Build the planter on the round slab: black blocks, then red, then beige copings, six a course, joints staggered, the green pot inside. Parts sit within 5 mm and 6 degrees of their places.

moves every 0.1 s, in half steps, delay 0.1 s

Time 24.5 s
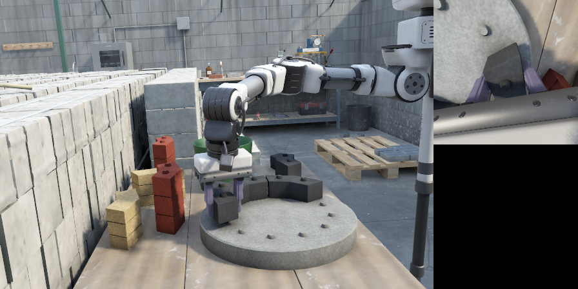C513 R500585450498600510404501471050e546517521

R501510502
R501502502
R500502500
hold
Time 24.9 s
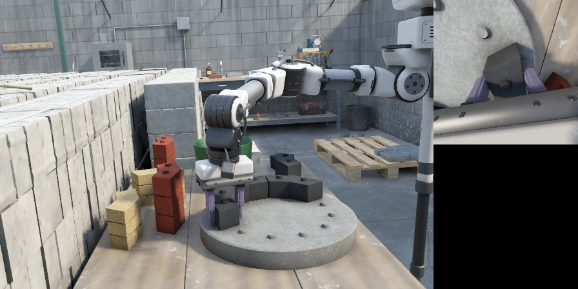C513 R500587450498600509404501471050e546518522

hold
R500496500502500499500
hold
hold
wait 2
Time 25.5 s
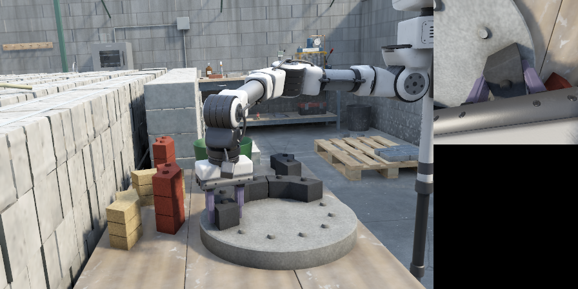C513 R500587450499600509404501471050e546518521

hold
hold
hold
R500500500500500500522
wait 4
